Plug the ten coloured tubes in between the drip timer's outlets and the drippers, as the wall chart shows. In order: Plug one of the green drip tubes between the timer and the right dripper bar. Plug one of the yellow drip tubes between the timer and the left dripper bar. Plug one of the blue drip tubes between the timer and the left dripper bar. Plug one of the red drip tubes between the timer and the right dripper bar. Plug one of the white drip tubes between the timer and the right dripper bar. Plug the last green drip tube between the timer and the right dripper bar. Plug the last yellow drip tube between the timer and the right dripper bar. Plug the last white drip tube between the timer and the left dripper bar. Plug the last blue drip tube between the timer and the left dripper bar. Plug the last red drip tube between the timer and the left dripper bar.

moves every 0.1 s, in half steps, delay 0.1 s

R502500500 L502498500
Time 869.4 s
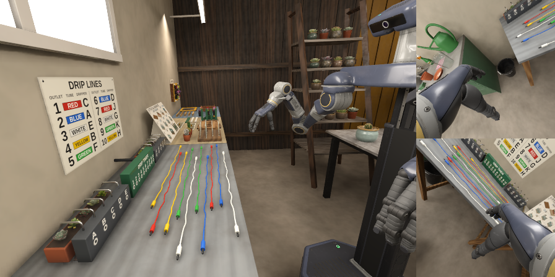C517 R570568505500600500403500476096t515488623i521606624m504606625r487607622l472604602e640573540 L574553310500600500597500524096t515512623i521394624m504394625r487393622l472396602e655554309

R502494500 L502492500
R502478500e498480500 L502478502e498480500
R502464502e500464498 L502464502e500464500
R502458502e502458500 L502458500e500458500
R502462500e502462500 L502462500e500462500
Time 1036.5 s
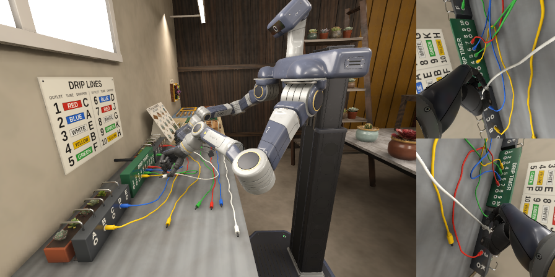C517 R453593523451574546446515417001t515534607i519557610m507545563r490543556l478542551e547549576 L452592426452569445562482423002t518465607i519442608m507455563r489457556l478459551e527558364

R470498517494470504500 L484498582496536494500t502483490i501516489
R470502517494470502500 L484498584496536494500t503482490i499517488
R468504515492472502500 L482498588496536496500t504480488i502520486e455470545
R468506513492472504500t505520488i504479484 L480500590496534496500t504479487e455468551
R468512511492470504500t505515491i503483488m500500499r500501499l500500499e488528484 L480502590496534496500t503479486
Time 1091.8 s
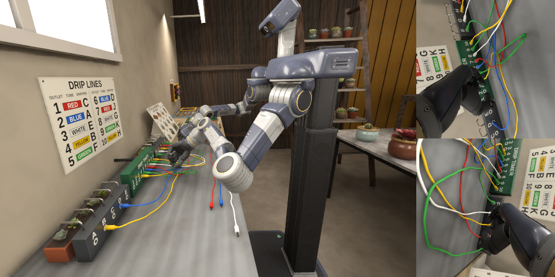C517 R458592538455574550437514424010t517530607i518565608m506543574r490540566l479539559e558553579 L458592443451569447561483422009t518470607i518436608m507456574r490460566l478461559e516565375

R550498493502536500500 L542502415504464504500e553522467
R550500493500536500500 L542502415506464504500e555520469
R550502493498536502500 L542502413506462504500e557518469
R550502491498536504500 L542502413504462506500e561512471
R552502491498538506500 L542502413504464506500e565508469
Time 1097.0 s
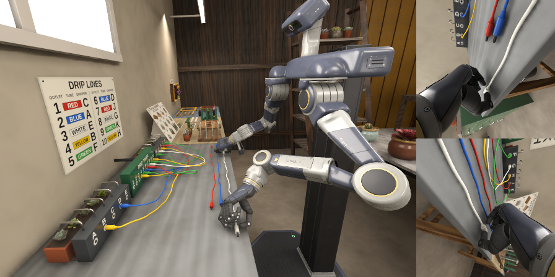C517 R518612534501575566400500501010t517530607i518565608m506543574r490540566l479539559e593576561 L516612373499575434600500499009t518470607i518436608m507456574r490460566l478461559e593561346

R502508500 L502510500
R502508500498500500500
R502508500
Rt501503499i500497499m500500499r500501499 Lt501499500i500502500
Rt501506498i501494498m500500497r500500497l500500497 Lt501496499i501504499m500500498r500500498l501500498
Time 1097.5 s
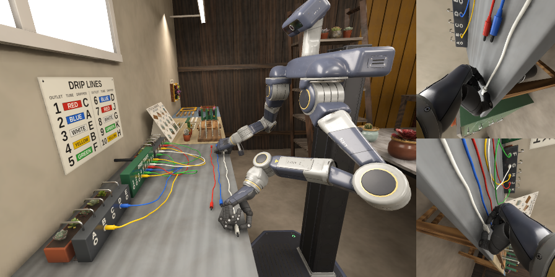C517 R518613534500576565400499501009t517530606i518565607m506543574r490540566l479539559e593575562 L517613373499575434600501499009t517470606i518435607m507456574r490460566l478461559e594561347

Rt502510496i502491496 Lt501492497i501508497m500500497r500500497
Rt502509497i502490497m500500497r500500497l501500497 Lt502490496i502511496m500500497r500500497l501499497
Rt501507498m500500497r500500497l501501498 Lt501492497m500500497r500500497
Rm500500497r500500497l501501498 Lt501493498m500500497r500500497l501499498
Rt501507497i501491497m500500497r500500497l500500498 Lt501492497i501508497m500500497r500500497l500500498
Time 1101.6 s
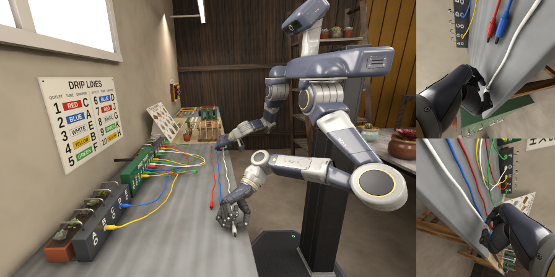C517 R518607533501576565400500501002t518536606i519560607m506545563r490543555l478542550e592576561 L515612373499576434600500499008t517469606i518436608m507456569r490459560l478460555e592562347

Lm499500504
Lm500500502r500500504l500501502
hold
Lm500500501l500500501
L500502502500498500500
L500508502
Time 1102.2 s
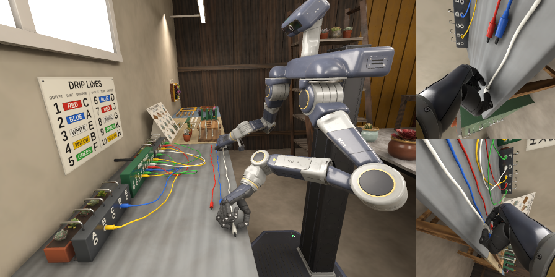C517 R518607533501576565400500501002t518536606i519560607m506545563r490543555l478542550e592576561 L515612373499575434600500499008t517470607i518436608m506457574r490460566l478461559e592562347

L500510500500498500500
L500510500
L502508500
L502508500500500500500t501500500i500499500
R500500500
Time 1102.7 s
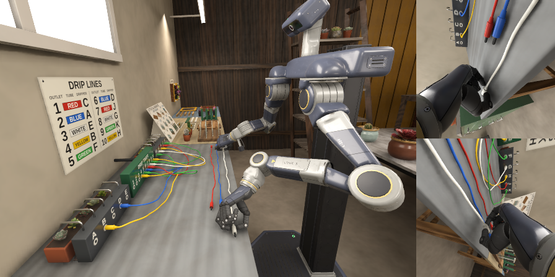C517 R519607533501576565400500501002t518536606i519560607m506545563r490543555l478542550e592576561 L514613373500575434600500501008t517470606i518436607m506457574r490460566l478461559e592563348

Li500499501
hold
Lt501496501i500504501
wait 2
Lt501497500i501505500
hold
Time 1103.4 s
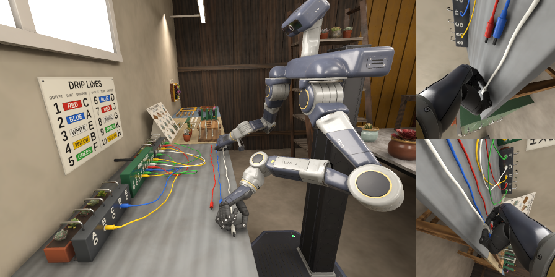C517 R518607533501576565400500501002t518536606i519560607m506545563r490543555l478542550e592576561 L514613373500575434600501501004t517466606i518438608m506457574r490460566l478461559e592563348

Lt501501500i501505500
Lt501503500i501505500
Lt501498498i501504498m500500499
Lt501493496i501507496m500500497r500500497l501500498
Lt502489495i502510495
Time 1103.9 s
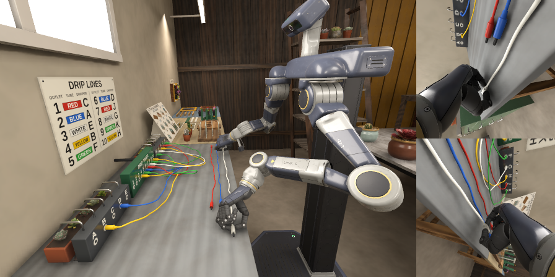C517 R518607533501576565400500501002t518536606i519560607m506545563r490543555l478542550e592576561 L514613373500575434600501501002t517466605i519441607m506457573r490460566l478461559e592563348

Lm500500497r500500497l501499497
Lm500500497r500500497
Lt501490496m500500497l501500498
Lm500500497r500500497l500500498
L504504502
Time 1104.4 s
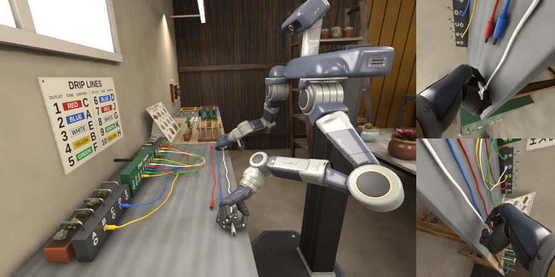C517 R518607533501576565400500501002t518536606i519560607m506545563r490543555l478542550e592576561 L514613373500575434600501501001t518465605i519441607m506456568r490460561l479460555e592563348

L504498502i501511495m500500497r500499497l500500498
L504490502
L504478502i502512494m500500497r500499498l500499498
L502472504t501493496i502508496m500499498r500499498l500499498
L502474502t500496498i501505498m500499498
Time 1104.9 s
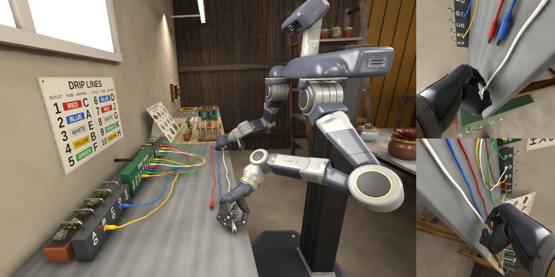C517 R518607533501576565400500501002t518536606i519560607m506545563r490543555l478542550e592576561 L514611373500576434600500501001t518465606i518441608m506456565r490459558l479460553e592563348

L502480502m500499499r499499499l500499499
Lr499499499
hold
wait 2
B501500500
B509500500
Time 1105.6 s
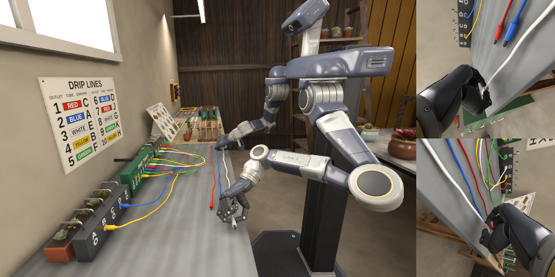C517 R518607533501576565400500501002t518536606i519560607m506545563r490543555l478542550e592576561 L514607373500575434600500501002t518465606i518441608m506455563r490457556l478458551e591562347

B523500500
B535500500
B539500500
B533500500
B520500500
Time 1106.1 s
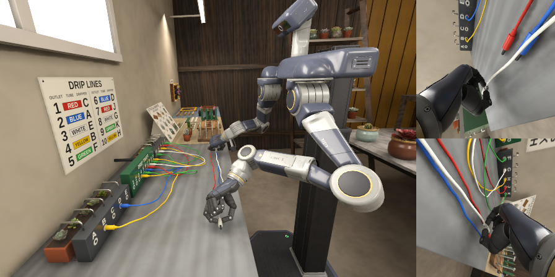C517 R505607533501576565400500501002t518536606i519560607m506545563r490543555l478542550e579576561 L501607374500575434600500500002t518465606i518441608m506455563r490457556l478458551e578563348

hold
hold
hold
hold
hold
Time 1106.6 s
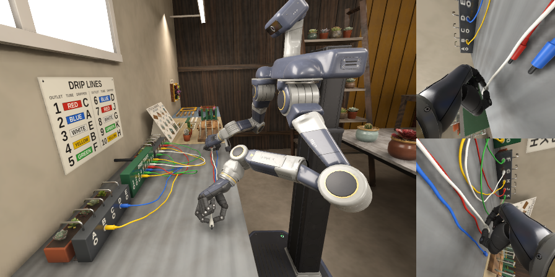C517 R501607534500576565400499501002t518536606i519560607m506545563r490543555l478542550e574576562 L498607374500575434600500501002t518465606i518441608m506455563r490457556l478458551e574562348

hold
hold
hold
hold
hold
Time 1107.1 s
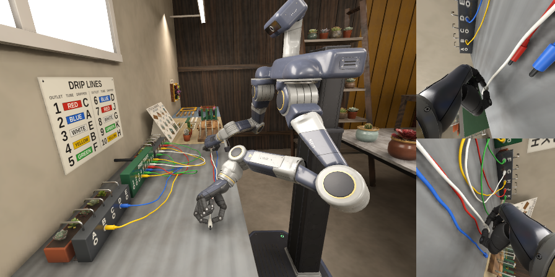C517 R500607534501576565400500501002t518536606i519560607m506545563r490543555l478542550e574576561 L496607374500575434600500501002t518465606i518441608m506455563r490457556l478458551e573562348

R480486494500496500500t501505498i501494496l500500501 L486490502500504496500t500495497i501506497
R458472487502490498500t501508497i501491495r499500501 L472478505498510492500t501491495i502509495
R442466477504482496500 L460474507498518488500
R431466469504474496500t501511495i502489494 L454474509496526484500t501490495i502510495
R429470463504470498500t502513493i503487492 L454474509494530482500t501489495i501511494
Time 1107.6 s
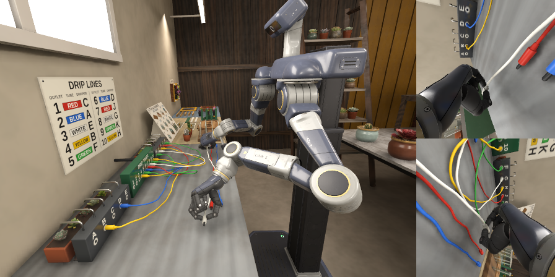C517 R494603532498575566400501496002t518535606i518559607m506545563r490543556l478542551e568580557 L492604374500575434600496495002t518465606i519442608m506455563r490457556l478458551e568562347

R433476461504468498500t502515491i503486491r500500499 L454476511494530480500t501487493i501513492
R435480461506468498500t502517490i504484490 L454480513494530482500t502485492i503515491
R437482461506468498500t502519488i504482488 L454482513494532484500t502483490i501516489
R443486455504468496500t502520487i504482487 L454486513492532486500t504482489i497516488
R447488449504468496500t501521487 L454486513492532486500t505480488i502520485
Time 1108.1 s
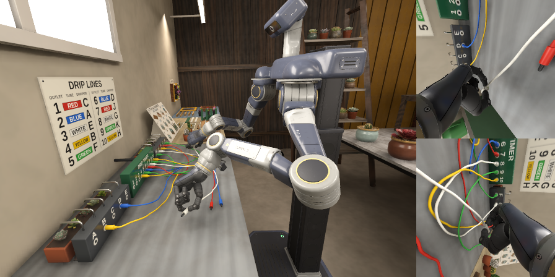C517 R473596520481572567406507466002t519535606i518559607m506545563r490543556l478542551e553579554 L477598377493571430591476466001t515464606i520442609m506455563r490457556l478458551e554554344

R451488445504466498500t501521487i504481488 L456488515492534488500i504520485
R457490441506464498500e444470501 L456488517492534490500e462462497
R461492437506464496500 L458488521494534494500e466464499
R465492435504464496500 L458490523496534496500
R469492433504466496500 L458492525498536498500
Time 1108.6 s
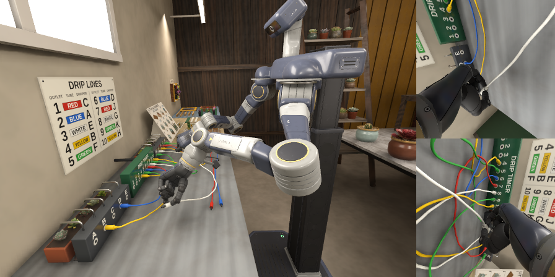C517 R458594504463570562422514439001t519536607i519559608m506545563r490543556l478542551e536572553 L464595382478567429573463442001t515464606i518442609m506455563r490457556l478458551e542544343

R473494429506466496500 L461490529498536500500
R477496428506464496500 L463492533500536502500
R479498428504464496500 L465494535504536502500
R481496426504466496500 L469494537506536502500
R483496426504466496500e453468473 L471494539508536504500
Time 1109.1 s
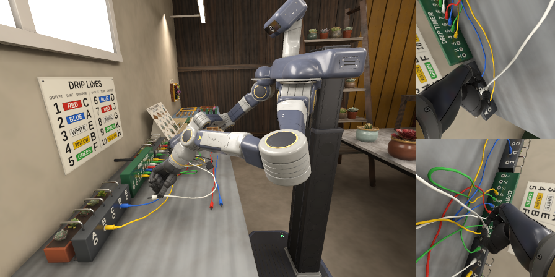C517 R451593486449569552445520419001t519536607i519559608m506545563r490543556l478542551e524565547 L453593389458566438552462424001t515465606i518442609m506455563r490457556l478458551e537539344

R482498424504466494500 L473496541510536504500t507479487
R480500424504466496500 L473498543512536504500
R480500422504468496500 L471502545514534502500
R480502420504468496500 L469508543516532500500
R476506416504468496500 L465518535516532500500
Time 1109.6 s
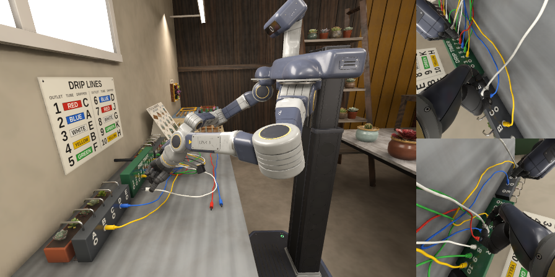C517 R444593462437569536476527407001t519536607i519559608m506545563r490543556l478542551e512557537 L442593403438570465521471406001t519465607i518442608m506455563r490457556l478458551e534535345

R470512421504470496500 L462528525516532502500i504518487
R463532441502480498500 L462538517512522502500
R455550467500490500500e489494452 L466542509506512500500
R460548489500496500500 L474534505502506500500t499480487i503517489r500499500
R470536503 L482524502t498485490i502513492m500499499r500499499l500499499
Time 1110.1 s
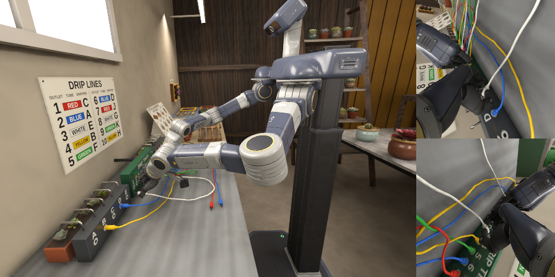C517 R434600443433570525498531405001t519536607i519559608m506545563r490543556l478542551e505552522 L431602409433573488499483402001t521465607i519443607m506455563r490457556l478458551e528544351

R486520506 L492512502t498489493i502509495
R498506504t501519487i504482488l501500499 Lt498490494i500509495
Rt500515490i503486491m500500499
Rt499511494i502490494r500501499l500500499
Rt499510494i502491494
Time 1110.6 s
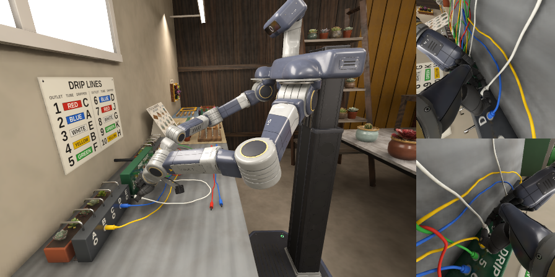C517 R429605443433570524498531405002t519536607i518559608m506545563r490543556l478542551e505552519 L429605409432573489498483401001t518465607i519442608m506454562r490457555l478457550e527547354

hold
hold
hold
hold
L502496502
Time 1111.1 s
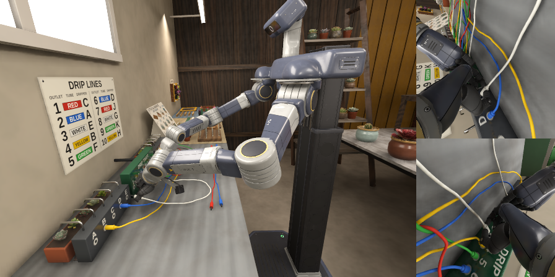C517 R429605443433570524498531405002t517536606i518559608m506545562r490544555l477542550e505552519 L428605409432573489498483401001t518465606i519442608m506454562r490457555l478457550e527547354

L504496504
Le494492500
L502498502
hold
hold
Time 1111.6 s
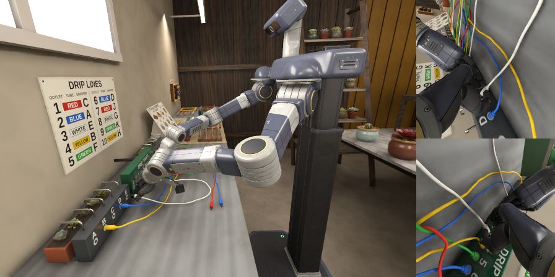C517 R429605443433570524498531405002t517536606i518559608m506545562r490544555l477542550e505552519 L429605409432573489498483401001t518465606i519443608m506454562r490457555l478457550e526545353

R496496502498504490500 L494504500500498486500
R488496502498510482500 L486506500497496474500
R486498502500508486500 L484502502498496480500
R490498502 L488500502
R494498502 L492498502
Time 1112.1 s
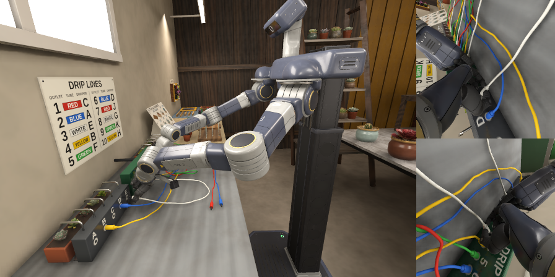C517 R427605443441576527497531405002t517536606i518559608m506545562r490544555l477542550e503550515 L426607409442580487498482402001t518465606i519443607m506454562r490457555l478457550e520543357

R494498502 L494496502
R492496502 L496496502
R488496502 L494496502
R488496504 L494494502
R488496506t500512494i502488494m500500501r500499501l501500501 L492492502t501489494m500501501r500500501l501501501
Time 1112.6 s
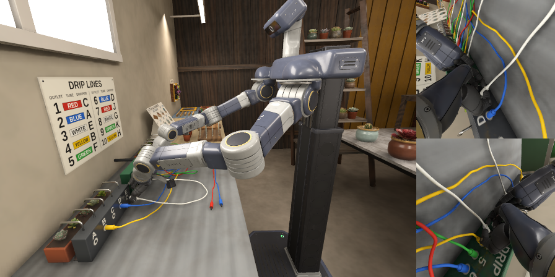C517 R425605443441576527497531405002t517536606i518559607m506545562r490544555l477542550e503549512 L424606409443581486498482402001t518465606i519443607m506454562r490457555l478457550e518543359

R490498506498500502500t501514492i503487493 L490492500t501487493i502511494
Rt501516490i503485491 L486494500t501485491i503513492
R496498504t501518489i501484489 L488494500t501483490i503515491
Rt502520487i498484489 Lt502481488i504517489
Ri501482487 Lt501479487i504518488
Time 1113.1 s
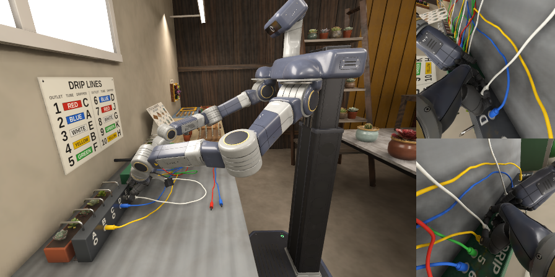C517 R423605444440576526497530405001t516536606i521559607m506545563r490543556l478542551e503549512 L423606410443581486498482402001t519465606i518443607m506455563r490457556l478458551e517543361

Rt504520487
Ri503481487
Rt503516491i502485491 Lt501484490i503515491
R500496504t501506497i501494497 L498498500t500494497i501505497
R502496502t500499500i500501500 L502500500t500501500i500499500
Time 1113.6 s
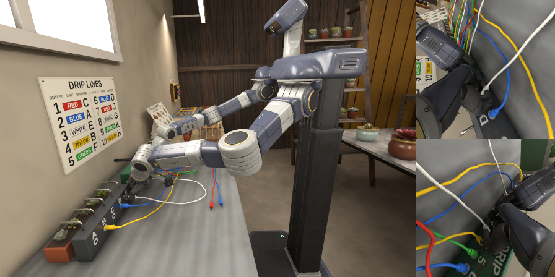C517 R424605444441576526497530405001t516536606i519559608m506545563r490543556l478542551e503549512 L423605410443581487498482402001t519465606i519442607m506455563r490457556l478458551e517543361

R504498502t500497500i500502500 Lt500502500i500498500
Rt499496500i499504500 L502500500t500504500i499497500
R506498502500498502500t500496501 L506498500500500504500t500504500i499496500
R512498502500496506500t500498500i500503500 L512496502500502508500
R520500500500494510500t501499500i500502500m500499503r500499502l500499502 L520496502500504514500i500497500m500501504r500501502l500501501e526506479
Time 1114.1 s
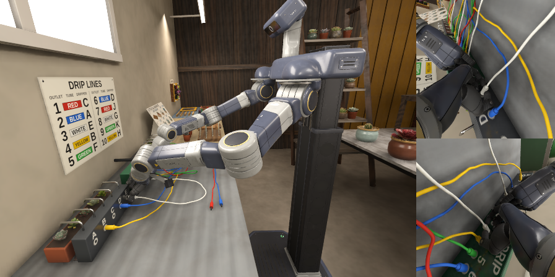C517 R424605444440576526497530405007t516532606i519562608m506545563r490543556l478542551e503549513 L423606410442580487498482402007t519469606i518439607m506455563r490457556l478458551e518543359

R524502500500494512500t501499500i499501500m500498507r500497504 L526496501500504518500t499500500m500501506r500502506l501502505
R516500500500496510500m500498507r500498506l501498505 L518496502500502514500m500500506r500501504l500501504
R506498500500498504500t501499500m500500506r500499504l501499503 Lt499500500m500500506r500503504l500501503
R502500502m500500505 Lm500500505r500502504l500500502
Rr500500502l501499503 Lm500500504
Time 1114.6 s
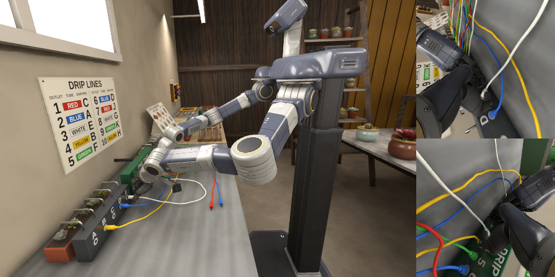C517 R427605443433571523499530405008t517531607i518564608m506543570r490540562l478540555e505552518 L426605410433573488498482402009t518470606i518436607m506456570r490459561l478460555e524545355

Rm500500502r500500502 Lm500500502l501500502
Rr500500502 Lr500499502
Rr500500502l500500502 Ll500500502
Rr500500502
Rt500504500i500496500 Lt499496500i500504500l500501501
Rt500505500i500495500 L504500502t499495500
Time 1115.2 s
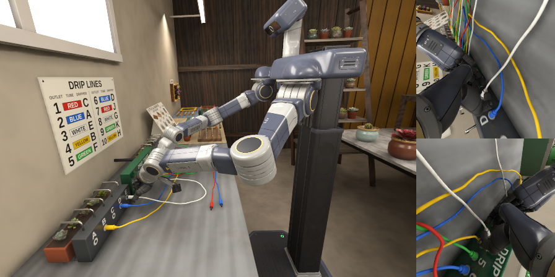C517 R427605443433571523499530405008t517530606i518564608m506543574r490540566l479539559e505552518 L426605410433573488498482402009t518470606i518436607m506456574r490460566l478460559e524545355

R504498502502500500500i500495500 L506502504i500504500
Ri501495500 L504502504t500498500i500504500
R502496500t500501500i501495500 Li500504500
Rt500501500i501495500 L502494502t500499500i500504500
R500498500t500502500i500495500 L500492500t500498500i500505500
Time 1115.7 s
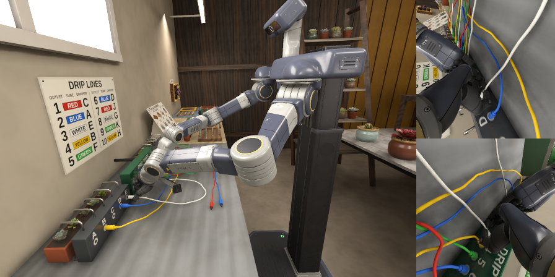C517 R427605443433571524499531405000t517535607i519556608m506543574r490540566l479539560e504552517 L427606410433573488498482402000t517465606i518442608m506456574r490460566l478461559e524545355

R498498500t500503500i500496500 L496492500t500497500
R492496502t500501498i500497498 L492496502t500497500i500505500
R488498504t501507496i502492495m500500498r500500498l500500498 L488498500t500499498i500502498
R484498506t501512493i503488492m500500497r500500497 L486498500t500494496i502506496m500500498r500500498l501499498
R482498506t501513493i503487492m500500497r500500497l501500497 L482498500t500490494i502510494m500500497r500500497
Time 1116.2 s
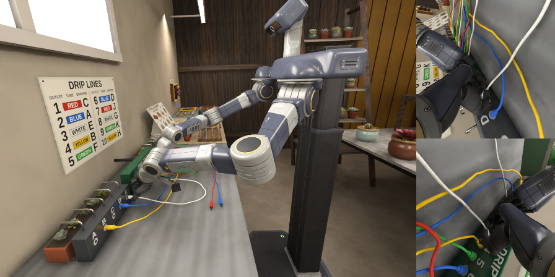C517 R426605443433571524499531405000t519535606i519554608m506543573r490540565l479539559e504551516 L426604410433573488498482402000t519464606i519445607m506456574r490460566l478461559e524545356

R480498508m500500497r500500497 L480500500t500489494m500500497r500500497l501499497
R478498510m500500497r500500497l501501497 L480500498m500500497r500500497
R476498510m500500497r500500497 L478498498m500500497r500500497l500500498
R476498510 L478500498m500500497r500500497l500500498
Rt499514493i502488494m500500497r500501497l500500498
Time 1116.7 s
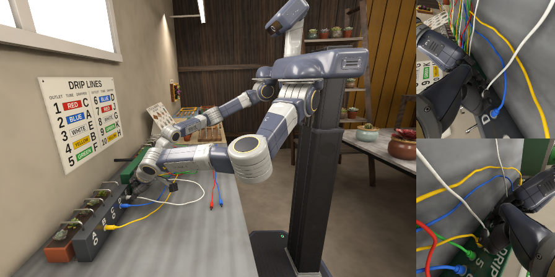C517 R425605442434571524500531405000t520534607i519554607m506543568r490540560l479540555e504551514 L424604410433574489498483402000t520465606i519446606m506456569r490460561l479460555e522546357

R490498508 L492500498i502510495m500500497r500499497l500499498
R500500506m500500497r500501497l500500498e498496508 L500502500
R502500504 L502504500m500500497r500499497l500499498
hold
R500500506i501488493m500501498r499501499l500501499
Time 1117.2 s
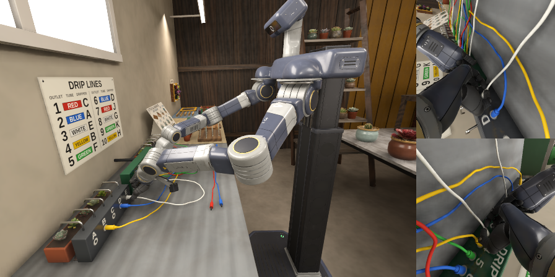C517 R425605442433571524499531405000t521535607i520553608m507544564r490541557l479540552e504550515 L424605410433573488498482402000t519465606i519446607m506456565r490459557l478459552e522546357

Lm500499498r499499499l500499499
Lt500491496i502508496m500499499r500499499
L500500500t500497499i501503499r500499500l501500500
Lt500501500i500499500m500501501r500501501l500501501
Lt499503500i498498500
Lt500504500i499496500
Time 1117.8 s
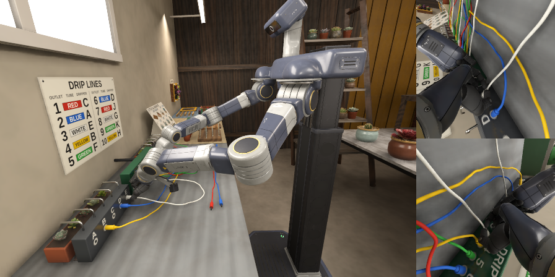C517 R425605442433571524499531405000t520535607i520553608m507545562r490542556l478541551e504550515 L424605410433573488498483402000t520465606i520445607m506456563r490458557l478459552e523546357

L502498500t500505500i499495500
Lt499503500i498491501m500500505r500500502l500500502
Li498491501m500500506r500499504l501503503
Li499496501m500500506r500500505l501502504
Lt499500501m500500506r500500503l501501503
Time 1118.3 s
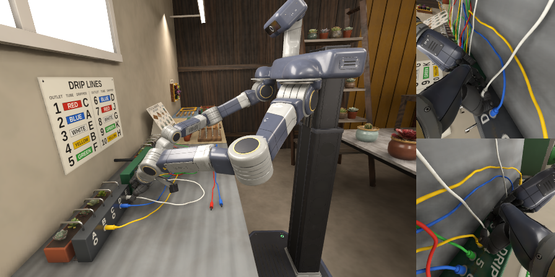C517 R425605442433571524499531405000t520535607i520553608m507545562r490542556l478541551e504550516 L424605409433573488498482402008t519470606i518436607m507457568r490459559l478460554e523546356

Lr500500502
L504498502i500501500r500500502l501500502
L506498502r500500502
L512500502r500500502l500500502
L514500504
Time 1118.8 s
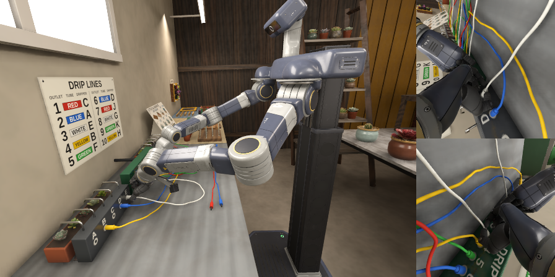C517 R425605442433571524499531405000t520535607i520553608m507545562r490542556l478541551e504550516 L424605409433573488498482402009t518470607i518436608m507457574r490459564l479461558e523546356

L510500502r500501501l500500501
L504498502r500501501
L502498502
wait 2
Rt499512493i502490494m500500501r500501500
Rt498506496i500498497m500499505r501499502l501499502
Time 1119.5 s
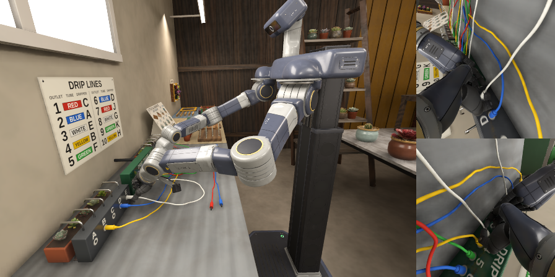C517 R425605442433571524499531405000t520535607i520554608m507545562r490542556l478541551e504550516 L426605410433573488498482402008t518470607i518436608m507457574r490460566l479461559e524546355

Rt498498498i499507499m500499508r500499505l501499505
Rt498494500i499510499m500500510r500498509l500499507
Rt498493502i499510501l500499506
Rt498493502m500500503
Rt500498500i500501501m500500501
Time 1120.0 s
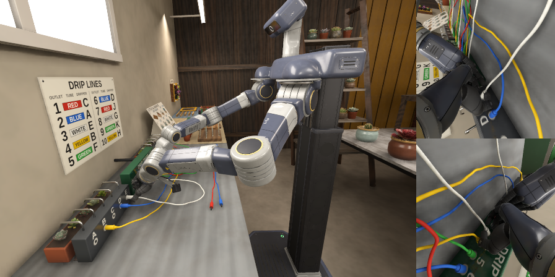C517 R425605443433571524499531405009t518530607i518564608m507544574r490540565l479539559e504550516 L426605410433573488498482402008t518470607i518436608m507457574r490460566l479461559e524546355

Rt500501499i500499500
hold
hold
R510488502 L506494502e498492498
R520468502 L510484502
R532456515500504500500 L516474502
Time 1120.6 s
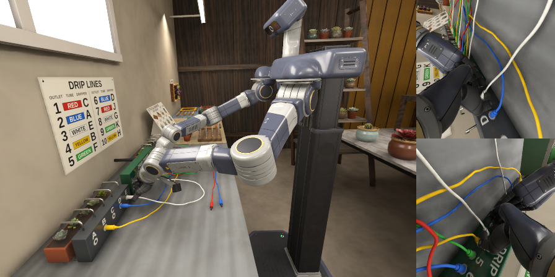C517 R426603443433571524499531405009t517530607i518564608m507544574r490540566l479539559e504550516 L427604410433573488498482402008t518470607i518436608m507457574r490460566l479461559e524545355

R543452537500510502500 L522464502
R549462561502518502500 L528462501
R550476581504528502500 L534466503
R546488589506534502500e521512556 L538472501500498500500e518476478
R542494587506538502500e521512548 L540480501500494500500e520474478
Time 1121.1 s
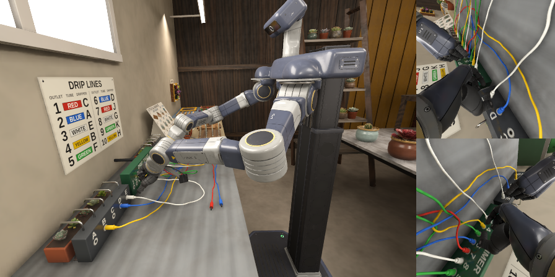C517 R436594455436569533486532406009t517530607i518564608m507544574r490540566l479539559e506552530 L432596410433573488498482402008t518470607i518436608m507457574r490460566l479461559e528540350

R538494585504540504500e523514540 L540488501500486502500e516474480
R536496581504540502500 L540492503502478502500
R536496579502538502500 L540494503504472502500
R536498577500538502500 L540496503502470502500
R536498575500538502500 L540496505502468502500
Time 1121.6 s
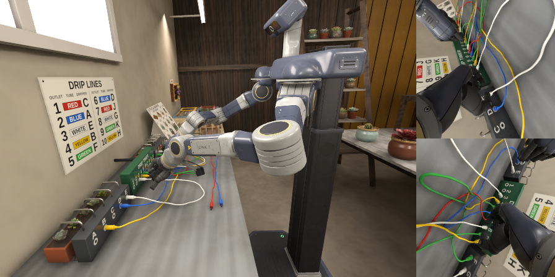C517 R448592480452567557451533419009t517530607i518564608m507544574r490540566l479539559e513556542 L444593409435572477517484403008t518470607i518436608m507457574r490460566l479461559e534534344

R534498575498538502500 L536494503504464502500
R531498573496538504500e529516527 L536496501504464502500
R532500573496538504500e531516525 L536496501502464504500
R533500571496538506500e535518525 L536496501502462504500
R533500571494536508500e539520525 L536498501502462504500
